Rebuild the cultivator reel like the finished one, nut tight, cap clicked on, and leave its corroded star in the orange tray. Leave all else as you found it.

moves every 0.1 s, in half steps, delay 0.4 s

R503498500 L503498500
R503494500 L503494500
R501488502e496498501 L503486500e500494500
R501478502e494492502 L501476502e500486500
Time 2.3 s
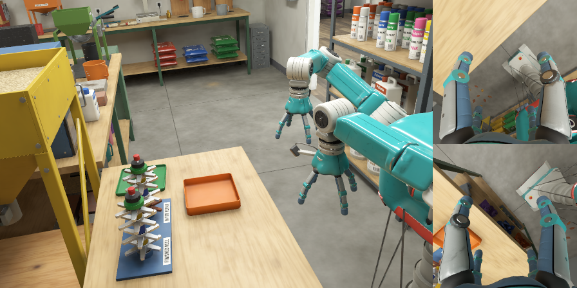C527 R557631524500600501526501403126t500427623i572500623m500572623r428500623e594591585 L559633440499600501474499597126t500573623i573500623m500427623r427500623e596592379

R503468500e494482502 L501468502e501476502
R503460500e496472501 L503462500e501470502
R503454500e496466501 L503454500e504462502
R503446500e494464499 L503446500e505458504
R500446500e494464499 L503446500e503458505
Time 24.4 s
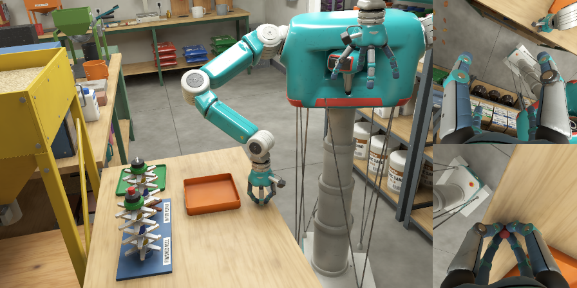C527 R524681501500600500401500510011t500487623i512500623m500512623r487500623e476591541 L587569474499600500402499518126t500573623i573500623m500427623r427500623e657532484

Rt500495500i504500500m500504500r496500500
Rt500491500i508500500m500508500r492500500
Rt500491500
Rt500492500r495500500
Rt500495500
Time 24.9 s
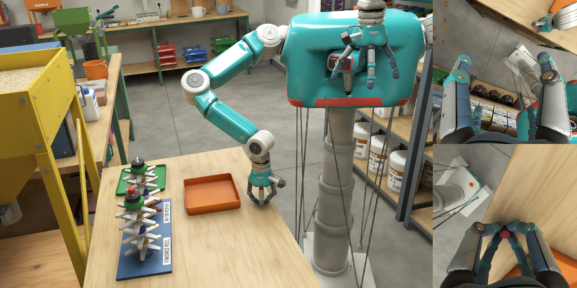C527 R524681501500600500401500510015t500485623i514500623m500514623r485500623e476591541 L587569474499600500402499518126t500573623i573500623m500427623r427500623e657532484

Rt500498500
Ri499500500m500499500r501500500
Rt500505498i493500497m500493497r507500497
Rt500510497i487500495m500487495r513500495
Rt500510496i486500494m500486494r514500494
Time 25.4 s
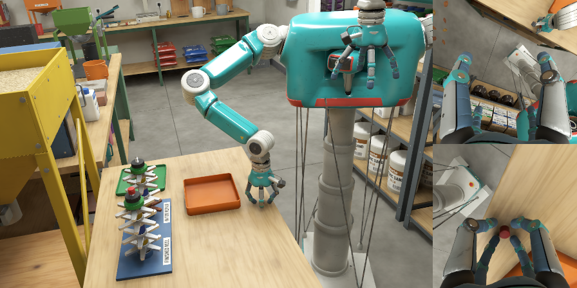C527 R524681501500600500401500510034t500474623i522500623m500522623r478500623e476591541 L587569474499600500402499518126t500573623i573500623m500427623r427500623e657532484

Rt500499502i506500503m500506503r494500503
Ri510500504m500511504r490500504
R501494502i512500504m500513504r488500504
R501490502i505500501m500506501r495500501
R500490503i501500500m500501500r499500500
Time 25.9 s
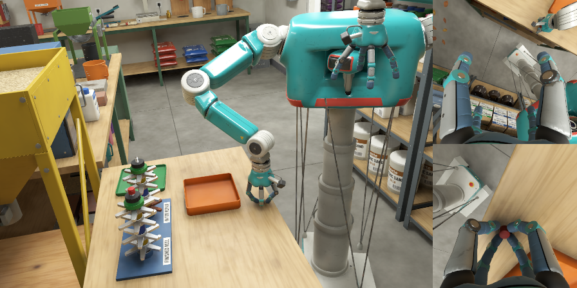C527 R524681501500600500401500510017t500482620i514500620m500513619r486500620e476591541 L587569474499600500402499518126t500573623i573500623m500427623r427500623e657532484

hold
R501496502
hold
hold
hold
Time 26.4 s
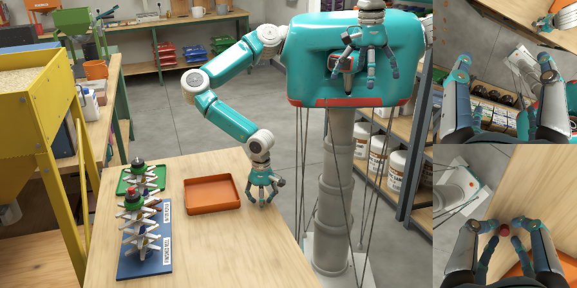C527 R524680501500600500401500510033t500478623i524500624m500524623r476500624e475591542 L587569474499600500402499518126t500573623i573500623m500427623r427500623e657532484

hold
R500480500
R500462500
R498456501500502500500e490470500
R492458503500504500500t500496500i503500500m500503500r497500500
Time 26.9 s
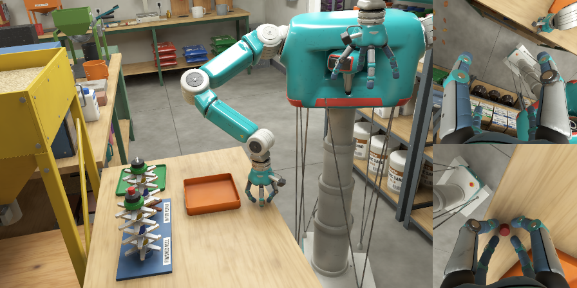C527 R524680501500600500401500510032t500477623i524500624m500523623r477500623e475590542 L587569474499600500402499518126t500573623i573500623m500427623r427500623e657532484

R478458501500510500500t500489500i510500500m500510500r490500500
R460460499500516500500
R440450496500526500500t500494500
R425440494502532499500
R418434495499536498500
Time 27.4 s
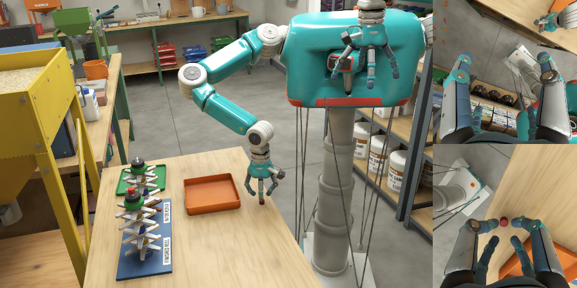C527 R524672501500600500401500512033t500477623i524500624m500523623r476500623e473585542 L587569474499600500402499518126t500573623i573500623m500427623r427500623e657532484

R415434494499538498500
R415432494500538500500
R415432494500538500500
R415432494500538500500
R415434494500538500500e495454528
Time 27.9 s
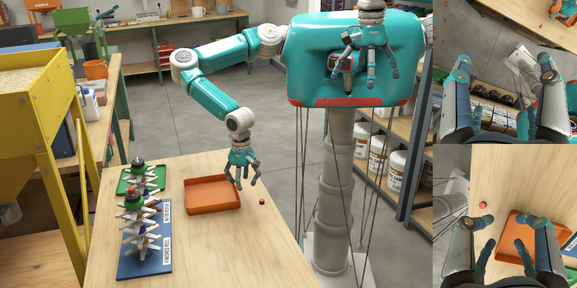C527 R507658499500600500407500536052t500467623i533500624m500533623r467500623e467573552 L587569474499600500402499518126t500573623i573500623m500427623r427500623e657532484

R415434494500536500500e497458524
R415432494500536500500
R415432494500538500500
R415434494500538500500
R415436494500536500500
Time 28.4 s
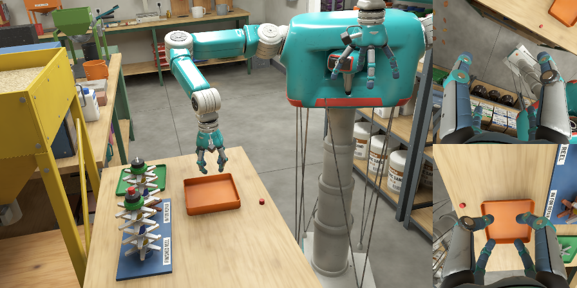C527 R484641497500600500425500566052t500467623i533500624m500533623r467500623e463561562 L587569474499600500402499518126t500573623i573500623m500427623r427500623e657532484

R414438493500536500500
R412454494500538500500
R409472493500538500500
R408494492500536500500
R411512492500532500500
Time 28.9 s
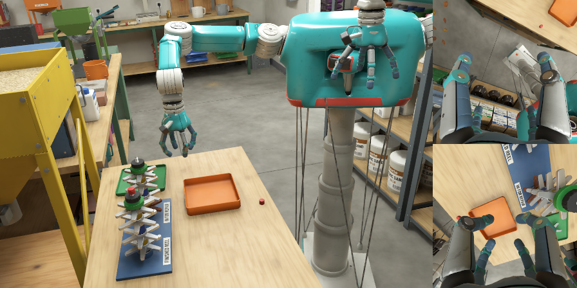C527 R460623495500600500452500588052t500467623i533500624m500533623r467500623e463554566 L587569474499600500402499518126t500573623i573500623m500427623r427500623e657532484

R430516495500526503500
R452512498500518503500
R476504500498510501500
hold
R500498503
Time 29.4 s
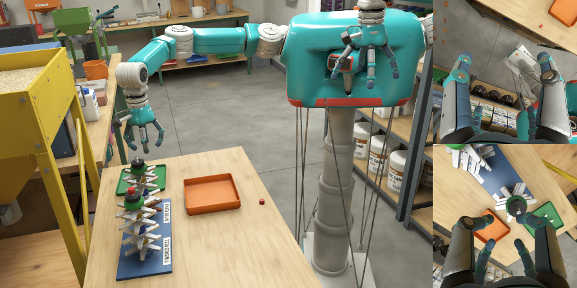C527 R436619492501600500484500599052t500467623i533500624m500533623r467500623e464557559 L587569474499600500402499518126t500573623i573500623m500427623r427500623e657532484

R500498503
hold
hold
R500510500
R500524500
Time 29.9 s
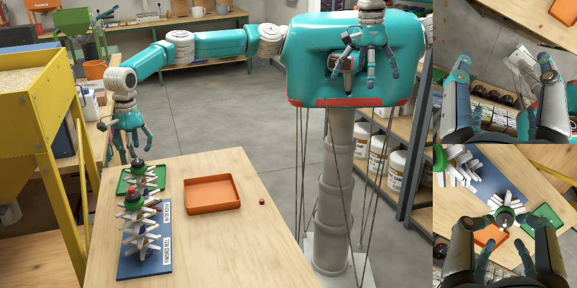C527 R429621492500600500493500600052t500467623i533500624m500533623r467500623e465560555 L587569474499600500402499518126t500573623i573500623m500427623r427500623e657532484

R500536500
R499540498
R500536500
R500524503
R500512503
R501502502
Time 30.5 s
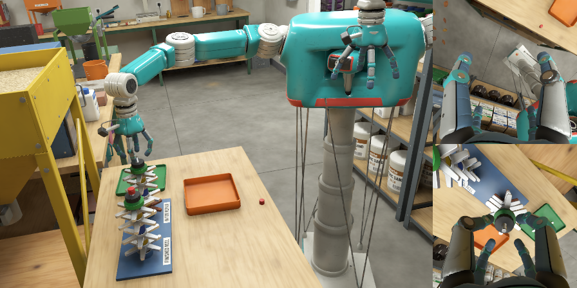C527 R429626492500600500493500600052t500467623i533500624m500533623r467500623e465562554 L587569474499600500402499518126t500573623i573500623m500427623r427500623e657532484

hold
hold
hold
Rt500506500i494500500m500495500r506500500
hold
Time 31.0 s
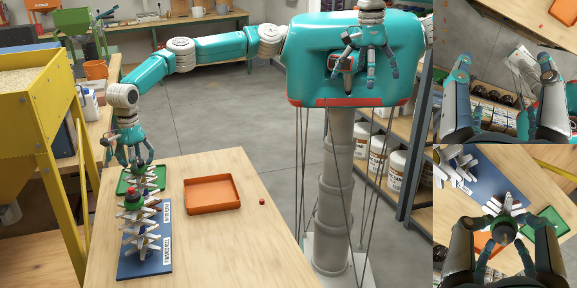C527 R429632492500600500493500600052t500467623i533500624m500533623r467500623e466565553 L587569474499600500402499518126t500573623i573500623m500427623r427500623e657532484

Rt500506500i494500500m500495500r506500500
Rt500506500i494500500m500495500r506500500
Rt500506500i494500500m500495500r506500500
Rt500506500i494500500m500495500r501500500
Rt500501499i494500499m500499499
Rt500502499i497500499m500498499r504500499
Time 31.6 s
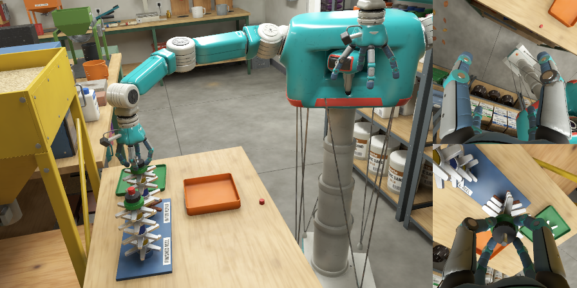C527 R429632492500600500493500600041t500474623i528500624m500528623r472500624e466565553 L587569474499600500402499518126t500573623i573500623m500427623r427500623e657532484

Rt500512495i485500493m500484494r518500493
Rt500520491i475500487m500474488r529500486
Rt500523488i470500482m500469483r534500481
Rm500469482r534500480
Rt500523486i469500479m500466479r536500477
Rt500523486
hold
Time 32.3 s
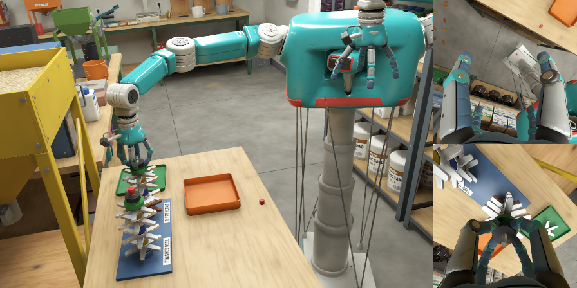C527 R429632491500600500493500600031t500479623i520500623m500524623r475500624e466565553 L587569473499600500402499518126t500573623i573500623m500427623r427500623e657532484

Rm499466479
hold
R501496504500488500500
R501496504501466502500
R501496504501438502500e500496500
R501496504500412500500
R499494506498398501500i469501480m499466479
R499494506500394503500m499466479r536501478
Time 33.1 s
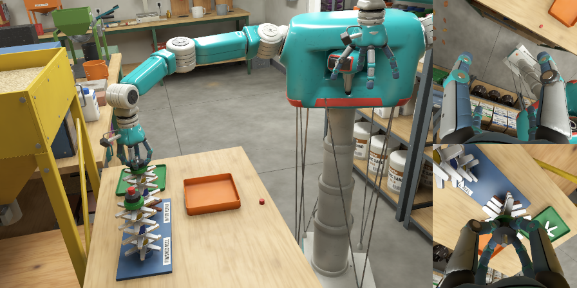C527 R429632491501600500490500599031t500480623i520500622m500524623r475500623e466565553 L587569473499600500402499518126t500573623i573500623m500427623r427500623e657532484

R497496507500392503500m498466479r536501478
R497496507500392503500i470501480m498466479r536501478e497496502
R495496506500392503500m498466479r536501478
R493494507498390501500i470501480m498466479r536501478
R492494506498390501500i470501481m498466479r536501478
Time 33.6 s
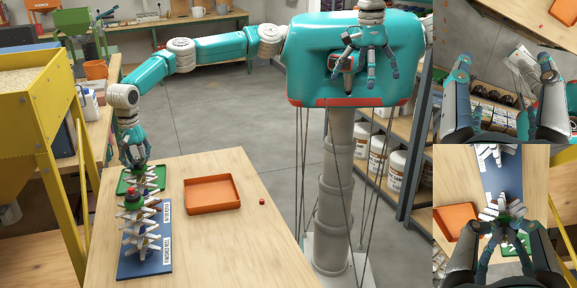C527 R429632491500600500423500564030t500480622i520500622m500524623r475500623e466566553 L587569473499600500402499518126t500573623i573500623m500427623r427500623e657532484

R492496506500392503500i470501481m498466479r536501478
R491496504500392503500i470501481m498466479r536501478
R491496504498392501500i469501480m498466479r536501478e500494503
R490496503497392502500i469501480m497466479r536501478
R488496501497392502500i469501480m497466479r536501478
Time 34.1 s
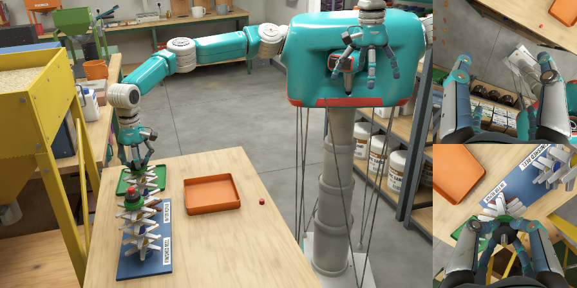C527 R430632491501600500404501471031t500480623i520500622m500524623r475500623e466566553 L587569474499600500402499518126t500573623i573500623m500427623r427500623e657532484

R490494500500392503500i469501480m497466479r536501478
R489496498500392503500i469501480m497466479r536501477
R490496497497392502500i469501480m497466479r536501477
R490494497497392502500i469501480m497466479r536501477
R492494496498392501500t499523487i469501480m497466479r536501477
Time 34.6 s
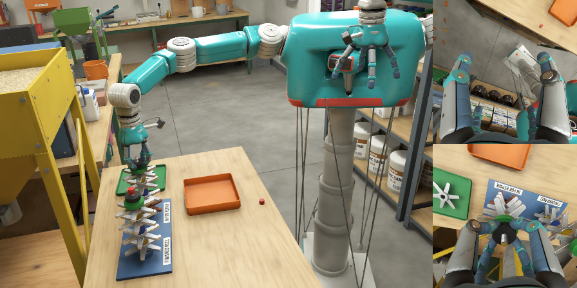C527 R430632492501600500472501404031t500480623i520500623m500524623r475500623e465566554 L587569474499600500402499518126t500573623i573500623m500427623r427500623e657532484

R494496495498392501500i469501480m497466479r536501477e501496494
R495496493497394502500t499522487i469501480m497466479r536501477
R495494493497394502500t499522487i469502480m497466479r536501477
R497494492498392501500t499522487i469502480m497466479r536502477
R498494494498390501500i469502481m497466479r536502477
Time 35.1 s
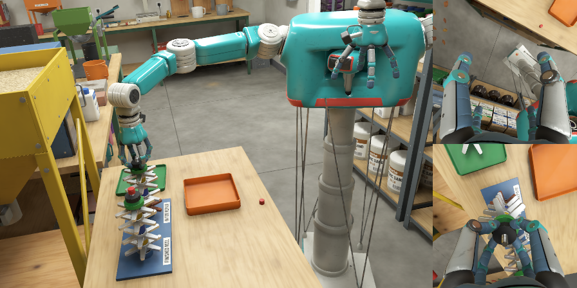C527 R430632493500600501565501424031t500480622i520500623m500524623r475500623e465567554 L587569474499600500402499518126t500573623i573500623m500427623r427500623e657532484

R501494494498392501500t499522488i470502481m497466479r536502477
R501494494498392501500t499522488i470502481m497466479r536502477
R502494496498402501500t499522488i470502481m497466479r536502478e499496496
R503494498498422501500t499522488i470502481m496466479r536502478
R503496498500450500500t499522488i470502481m496465478r536502478
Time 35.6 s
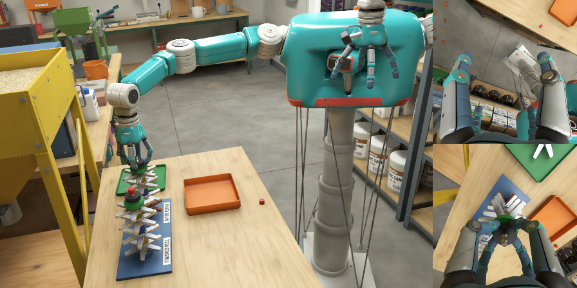C527 R429632492500600501600500502031t500480622i520500623m500525623r475500623e465567554 L587569474499600500402499518126t500573623i573500623m500427623r427500623e657532484

R502496499499476498500t499522488i470502481m496465478r536502478
Rt499522488i470502481m496466479r536502478
Ri470502481m496466478r536502477
Ri470502481m496466478r536502477
R503496500500502500500t500511494i484501492m498481491r520501491
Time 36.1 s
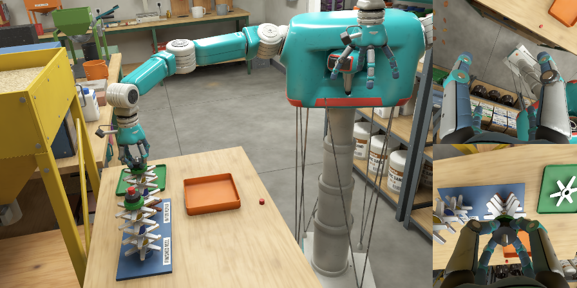C527 R429632492500600501564500577031t500480622i520500623m500524623r475500623e466567553 L587569474499600500402499518126t500573623i573500623m500427623r427500623e657532484

R503496500500506500500t500499500i499500500m500499500r501500500
R503496500500510500500t500499500i501500500m500501500r499500500
R503496500498514501500t500498500i502500500m500502500r498500500
R502496499500538500500t500497500i503500500m500503500r497500500
R501496502500574500500t500494500i506500500m500505500r495500500
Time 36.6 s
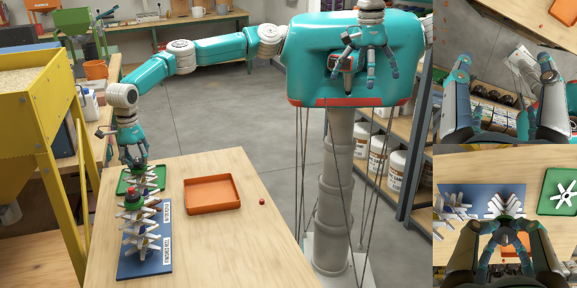C527 R429632492500600500562500578031t500480622i520500623m500525623r475500623e466567553 L587569474499600500402499518126t500573623i573500623m500427623r427500623e657532484

R501498502500598500500t500494500i507500500r498500500
R500498503500604500500i505500500m500501500
R500498503499606498500i502500500m500499500e499492498
R500496503499608498500
R501496502499608498500
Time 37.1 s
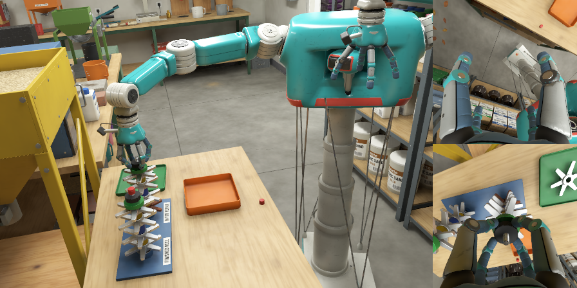C527 R429631491500600500584500555041t500475623i525500623m500529623r471500624e466567554 L587569474499600500402499518126t500573623i573500623m500427623r427500623e657532484

R501498502502606499500m500499500
R500498503502606499500
R501496502499608498500
R501496502499608498500
R500496503502606499500
